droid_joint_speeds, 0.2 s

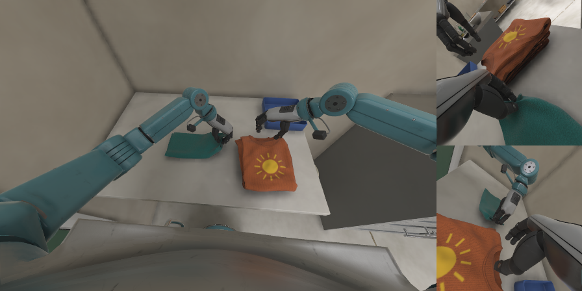R joints 73 53 -78 106 88 -48 -18, 474 -150 982, 3 7 -100, 42 90 8, 50, tips 15 14 125, 21 80 126, 4 79 126. L joints 53 13 -51 74 66 -78 -48, 489 25 891, 0 9 -100, 0 100 9, 2, tips 16 -40 123, 21 -58 126, 5 -57 125. Torso joints 358. Base. Head 5 56. Camera 122 5 1402, 56 4 -83, 8 -100 0

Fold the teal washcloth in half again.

[0.00, 0.00, 0.00, 0.00, 0.01, 0.00, -0.01, 0.48, 0.000, 0.000, 0.000, 0.000, 0.000, 0.000, 0.000, 0.000, 0.000, -0.03, 0.12, 0.08, 0.24, 0.08, -0.06, 0.06, 1.00, 0.000, 0.000, 0.000, 0.000, 0.000, 0.000, 0.000, 0.000, 0.000, 0.000, 0.000, 0.000, 0.00, 0.00, 0.00]
